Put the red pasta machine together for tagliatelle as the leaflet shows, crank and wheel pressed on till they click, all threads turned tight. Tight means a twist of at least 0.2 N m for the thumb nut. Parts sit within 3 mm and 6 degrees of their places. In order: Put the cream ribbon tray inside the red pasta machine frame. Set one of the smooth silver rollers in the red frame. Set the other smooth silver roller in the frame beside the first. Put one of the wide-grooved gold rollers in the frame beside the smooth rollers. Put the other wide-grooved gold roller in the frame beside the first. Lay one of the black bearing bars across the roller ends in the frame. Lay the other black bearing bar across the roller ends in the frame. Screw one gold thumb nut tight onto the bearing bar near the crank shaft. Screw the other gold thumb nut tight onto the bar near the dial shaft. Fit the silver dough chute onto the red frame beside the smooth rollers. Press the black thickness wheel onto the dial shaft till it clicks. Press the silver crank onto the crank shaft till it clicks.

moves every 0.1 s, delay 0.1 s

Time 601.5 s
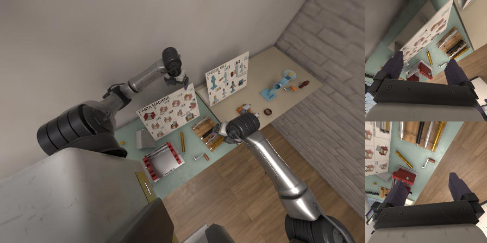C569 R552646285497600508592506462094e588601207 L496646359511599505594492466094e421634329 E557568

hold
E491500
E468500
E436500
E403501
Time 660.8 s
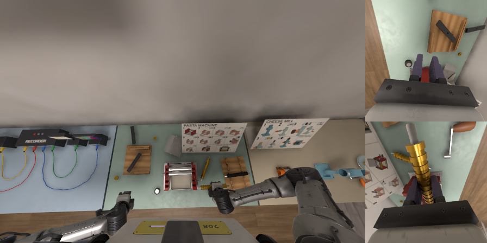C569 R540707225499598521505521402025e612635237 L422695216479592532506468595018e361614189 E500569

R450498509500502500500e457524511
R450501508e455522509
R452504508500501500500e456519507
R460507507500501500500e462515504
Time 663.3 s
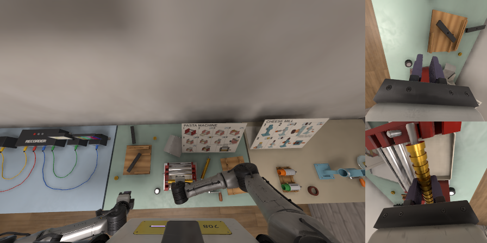C569 R495717231500598521502521402025e573652240 L422695216479592532506468595018e361614189 E500569

R500511499e497500501
R500512499
R500514500
R500514500
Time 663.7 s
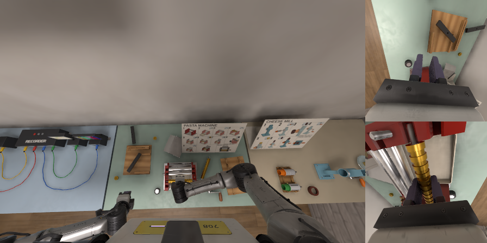C569 R495723231500598521502521402025e571653239 L422695216479592532506468595018e361614189 E500569

R500508500
hold
hold
R500501500500499500510
R500501500500499500506
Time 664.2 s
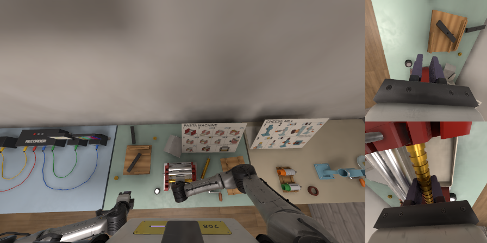C569 R495725231500598521502521402025e571653239 L422696216479592532506468595018e361614189 E500569

hold
hold
hold
hold
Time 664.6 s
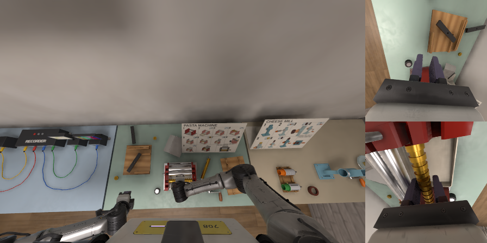C569 R495725231500598521503521402031e571653239 L422695216479592532506468595018e361614189 E500569

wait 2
R500487497
R501474495500500500505
R505467497501496498500
R512466502502491496500
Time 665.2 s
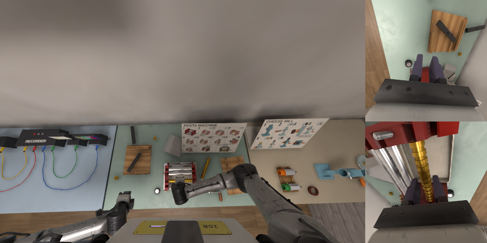C569 R496716229500598521505521402031e573652240 L422695216479592532506468595018e361614189 E500569

R524467510502485494500e517485526
R535471517503479491500e523478533
R543478522504476489500e528473532
R547487522503477489500e531471528
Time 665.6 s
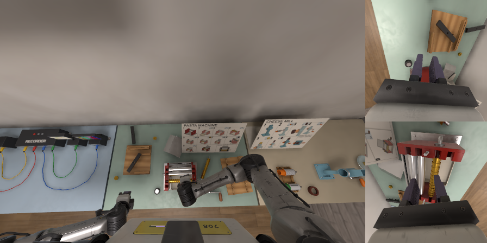C569 R510703235505596526535523409036e583643252 L422695216479592533506468595018e361613189 E500569

R549496523502477489500e532470525
R549502523502477488500e530470521
R547510522502477488500e526474515
R545518522501478488500e528483500
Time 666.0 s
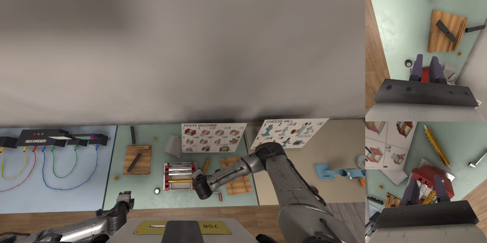C569 R534705247512594533571515432036e596631261 L422696216479592533506468595018e361614189 E500569

R540527520501478488500e526494488
R534532515501479488500e518501484
R524531511501483489500e508505487
R515525507500487492500
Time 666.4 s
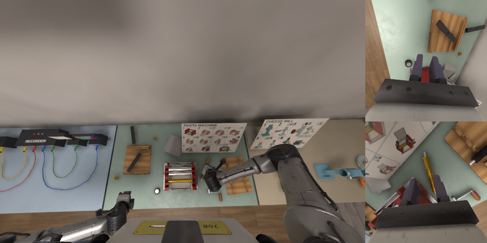C569 R546716252517591538588503453036e604630255 L422695216479592532506468595018e361614189 E500569

R506514503500493496500
R501504501
hold
hold
R500500500
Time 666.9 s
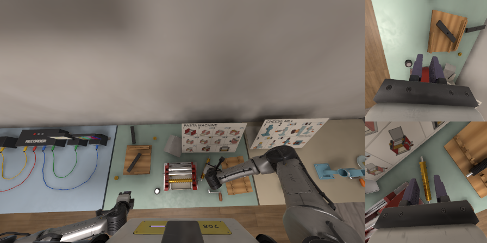C569 R548720253518591539591500458036e603631255 L422696216479592532506468595018e361614189 E500569

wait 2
R496514497491500504500
R492528493482500508500
R490533493479500509500
R489532493480500509500
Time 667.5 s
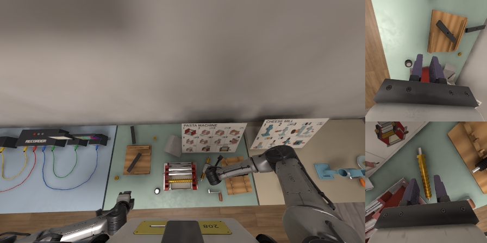C569 R545730251509598519591500458036e601631256 L422696216479592532506468595018e361614189 E500569

R492527495485501508500
R495522496490500505500
R498520497493500503500
R498518499
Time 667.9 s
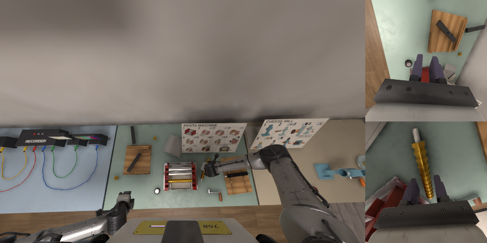C569 R543741249500600501591500458036e596634257 L422696216479592532506468595018e361614189 E500569

R499517500499500501500
R500516500499500500465
R500510500
hold
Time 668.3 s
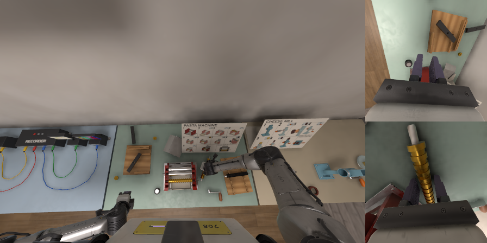C569 R542747249500600499591500458036e592637255 L422696216479592532506468595018e361614189 E500569

hold
hold
hold
hold
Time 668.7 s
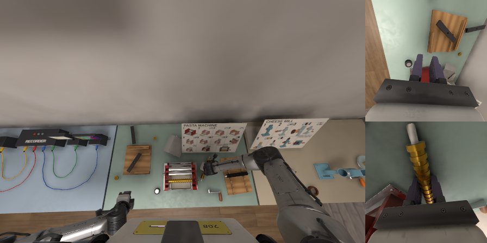C569 R542747249500600500591500458025e592637255 L422696216479592532506468595018e361614189 E500569

hold
R500485500
R501470500501501500500
R507461499504505500500
R511456495506510501500e534481496
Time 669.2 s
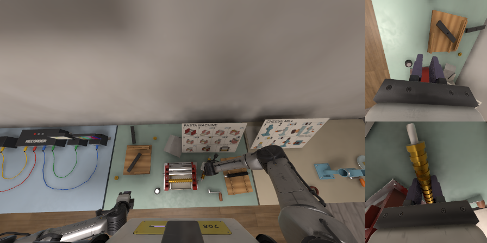C569 R543736249500600502589501455025e600632256 L422695216479592533506468595018e361614189 E500569

R511452492509514502500
R507449491511517502500
R498450486513520503500
R488454483514522505500
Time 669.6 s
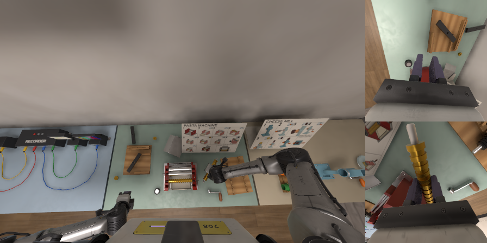C569 R546715244500598518575512435025e614626249 L422696216480592532506468595018e361614189 E500569

R475464479515523507500
R464476476516523508500
R455490475516523509500e465541472
R451500476516523511500e456543470
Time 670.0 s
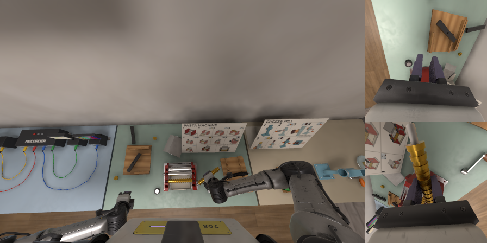C569 R534704236499592538551534420025e608639236 L422696216479592532506468595018e361614189 E500569

R451507477517522513500e454540465
R453510478517521514500e454534462
R460511482515518514500e459525466
R469509486511514512500e468517474
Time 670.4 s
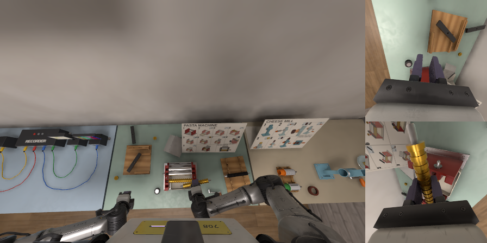C569 R514707227499579561514560421025e588653221 L422695216479592532506468595018e361614189 E500569

R484505493506508506500
R495501498502502502500
R500500500
hold
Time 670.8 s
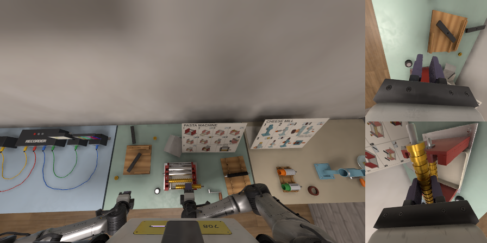C569 R507709225499574567501567426025e584655218 L422695216479592532506468595018e361614189 E500569

hold
hold
hold
R490501500
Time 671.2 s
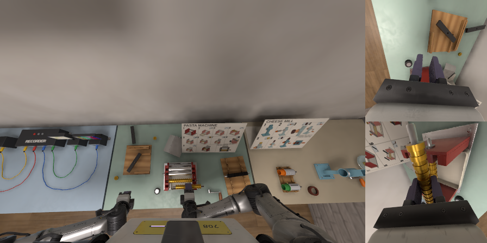C569 R507709224499574567502567426025e584655218 L422695216479592532506468595018e361614189 E500569

R479502500
R474502500
R477503500
R485506500
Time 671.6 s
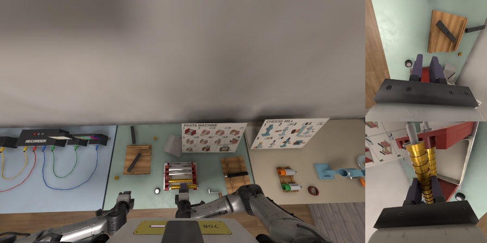C569 R498710225499574567502567426025e575658217 L422695216479592532506468595018e361614189 E500569

R492509499
R497511499
R499511500500500500500e495500502
R500510500
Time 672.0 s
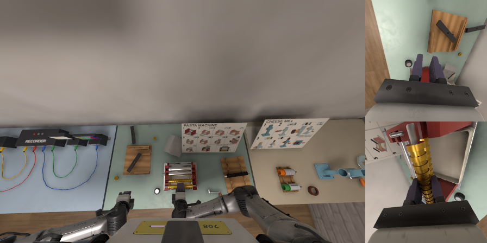C569 R496715225499574567502567426025e572658216 L422695216479592532506468595018e361614189 E500569

R500510500
R500511499
R500512500
R500514500
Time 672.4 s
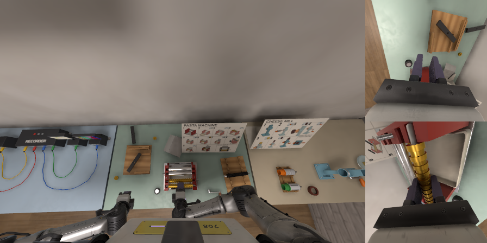C569 R496720225499574567502567426025e570659216 L422696216479592532506468595018e361614189 E500569

R500514500
R500508500
hold
hold
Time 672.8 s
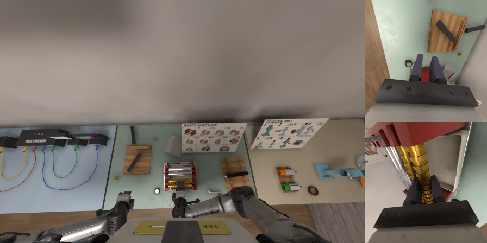C569 R495724225498574567501567426025e569659215 L422696216479592532506468595018e361614189 E500569

R501501500500500499510
R501501500500500499506
hold
hold
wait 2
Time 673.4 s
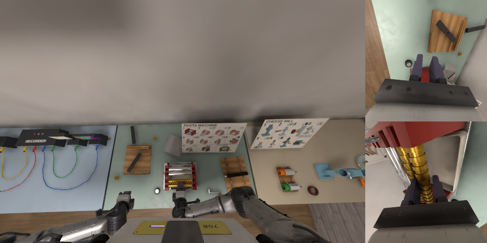C569 R496724225499574567502567426031e569659215 L422696216479592532506468595018e361614189 E500569

hold
hold
hold
R500489491 L496505518499506502528
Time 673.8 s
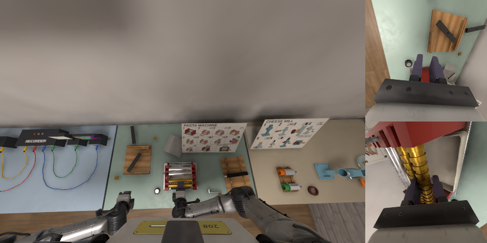C569 R496724225499574567502567426031e569659215 L422696216479592532506468595018e361614189 E500569

R502478482 L491510537498513503500
R513473482498501499500e517498497 L488513548497517504500
R527473489496501498500 L487513551497518505500
R542477496494501497500 L487514555498519505500
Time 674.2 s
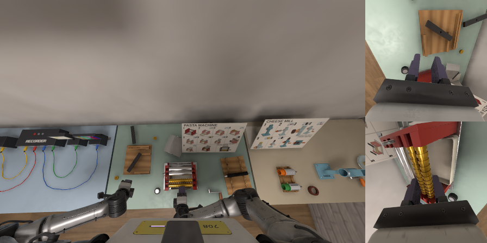C569 R501713218501576565502565424031e576658213 L417701235481592534530473592037e360615199 E500569

R552483499492502497500 L487514554498519505500
R557487500492503497500e552481507 L487514553498519505500
R559489501492502496500e552477508 L488514553498520505500
R559490501492502496500e551473506 L487513553498520506500
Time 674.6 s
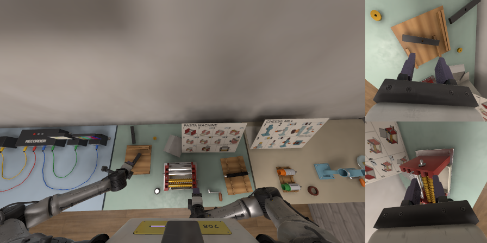C569 R525707217506584555503555416031e599650215 L412707259484592536557479579046e361617210 E500569

R558491500492502497500e550470504 L487513553498519506500
R558491501492502497500e549466503 L487514554498519506500
R558491501492502496500e546462501 L487514553498519506500
R557489500492502496500e544458501 L487513553499519506500
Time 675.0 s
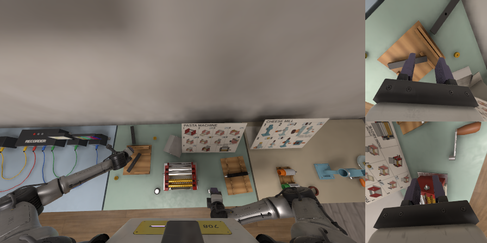C569 R550705216512589544503544410031e620637216 L405716281486592537579487560046e364622221 E500569

R555487500493502497500e541456500 L487513553499519506500
R545485500494502497500 L487514552499519506500
R532485499495501498500 L487513551499519506500
R516491500497500499500 L488510543499516505500
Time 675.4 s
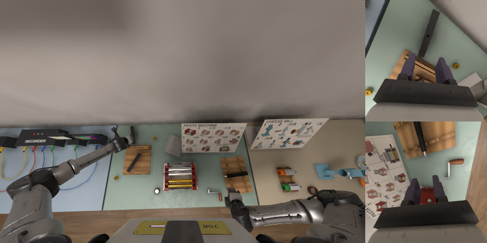C569 R570696217516592534502535406031e635618216 L400720306490591539594496535046e371622237 E500569

L492507532499512504500
L495504516
hold
hold
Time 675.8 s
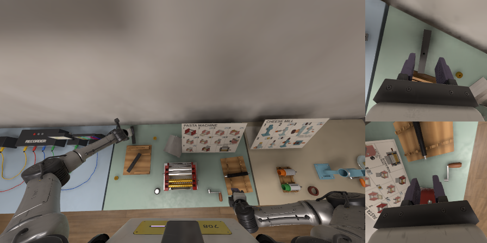C569 R572695217517593534502534406031e636616215 L398721315491591539597499524046e375623244 E500569

hold
L500500500
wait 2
L500515499500501500500
L499529499
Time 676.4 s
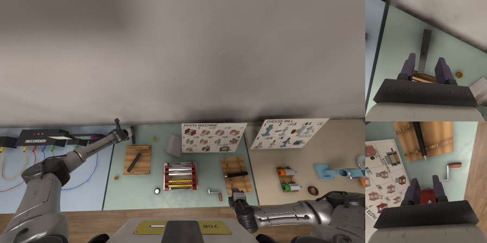C569 R572695217517593534502534406031e636616215 L398722315491591540597499524046e377624244 E500569

L500532500
L499526503501500501500
L498522504
L498519504
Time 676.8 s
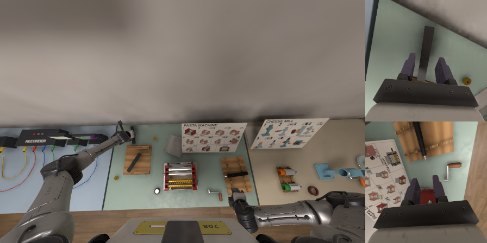C569 R572695217517593534502534406031e636616216 L398735315490591540597500524046e386631247 E500569

L498517506
L498515507
L499509505
hold
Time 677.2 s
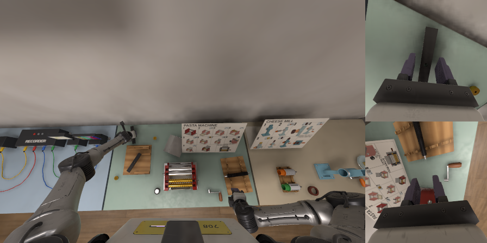C569 R572695217517593534502534406031e636616215 L397742318490591540597500524046e394635251 E500569

hold
L500500499500500500460
L500500500500500500460
L500500500500500500460
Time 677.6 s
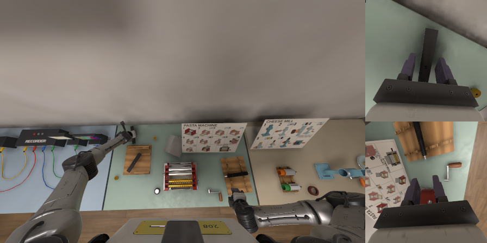C569 R572695217517593534502534406031e636616215 L397743318490591540597500524046e394635251 E500569

hold
L500500500500500500462
L500500500
hold
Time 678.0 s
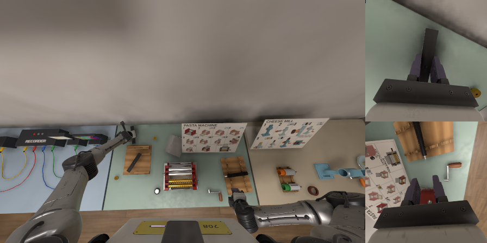C569 R572695217517593534502534406031e636616215 L397743318490591540597500524023e394635251 E500569

hold
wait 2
L500487500
L501473499
L504465495
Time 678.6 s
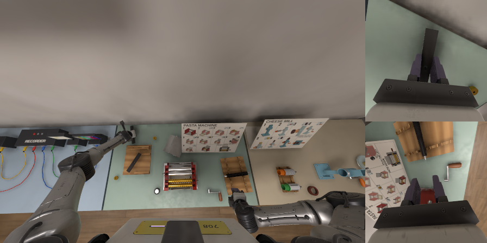C569 R572695217517593534502534406031e636616215 L397737318490591540597500524023e388632249 E500569

L511463489500502499500
L518463482
L522464478499502500500
L527467474499503500500
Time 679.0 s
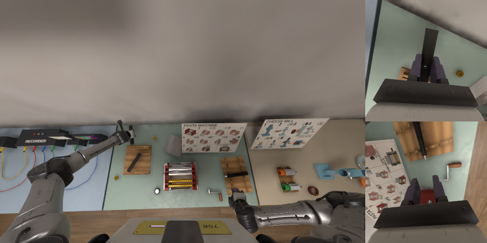C569 R572695217517593534502534406031e636616215 L404720310491591540598500521023e375623242 E500569

L529471471500503500500
L531475469500503500500
L532477468500503500500
L533480467499503500500
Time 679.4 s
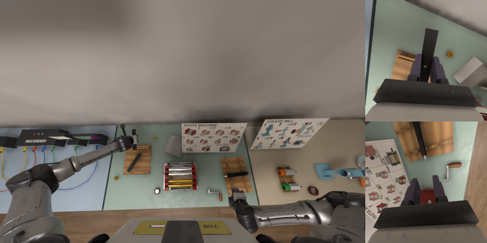C569 R572695217517593534502534406031e636616216 L417708297493591541599500517023e369619236 E500569

L534483467499503499500
L535485467500503499500
L534486466500502500500
L535489465500502500500
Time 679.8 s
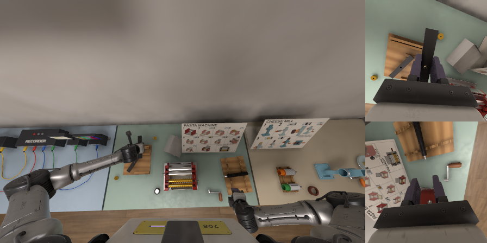C569 R572695217517593534502534406031e636616216 L432701282495591541599500513023e369621232 E500569

L535490466500503500500
L536492465500503500500
L536494465500503500500
L536496465500502500500
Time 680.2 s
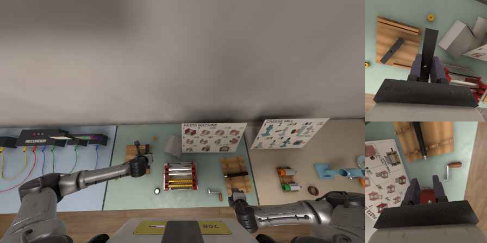C569 R572695217517593534502534406031e636616216 L448697267496591541600500509023e374629229 E500569

L535498464500502500500
L535500464500503500500
L536503464499503500500
L536507465499503500500
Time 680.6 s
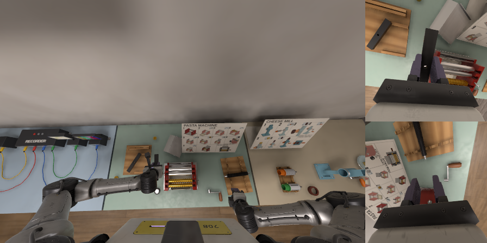C569 R572695217517593534502534406031e636616216 L463697251498591541600500505023e384639225 E500569

L534510467500503500500
L527513473
L520514480500501500500
L510509489
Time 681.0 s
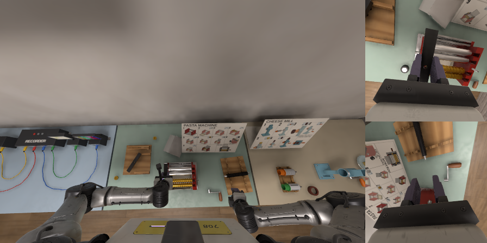C569 R572695217517593534502534406031e636616216 L475703238499591541600500502023e395648220 E500569

hold
hold
hold
hold
hold
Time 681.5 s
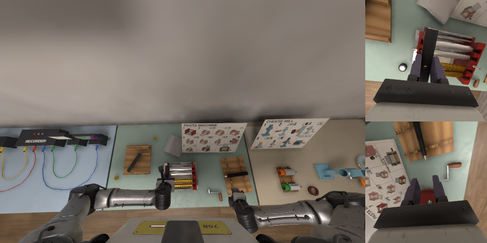C569 R572695217517593534502534406031e636616215 L476703238499591541600500502023e396648219 E500569

L500500500
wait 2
L494502501
L489504501501500501500
L491507501
L497509500
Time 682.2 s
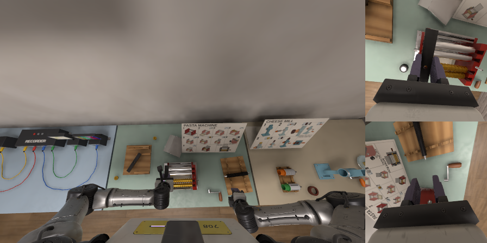C569 R572695217517593534502534406031e636616215 L473705238498591542600501502023e394647219 E500569

L500509500
L500508500
L500508500
L500507500
